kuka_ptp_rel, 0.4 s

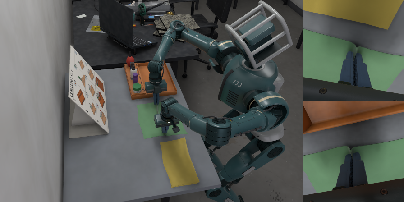R joints 105 50 -112 110 -77 68 -36, 431 -174 21, -1 20 -98, -100 -2 1, 3. L joints 107 25 -114 103 -74 60 -18, 435 36 22, 1 -20 -98, 100 3 0, 3. Torso joints 267. Base. Camera 719 997 1107, -16 -73 -67, -98 20 2

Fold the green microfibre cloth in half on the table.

R: PTP_REL {A1 4.79, A2 -2.55, A3 5.06, A4 -7.50, A5 7.32, A6 8.74, A7 -3.89}
R: GRIP(4.3)
L: PTP_REL {A1 5.04, A2 -0.71, A3 4.33, A4 -7.12, A5 8.25, A6 8.17, A7 -6.26}
L: GRIP(5.9)
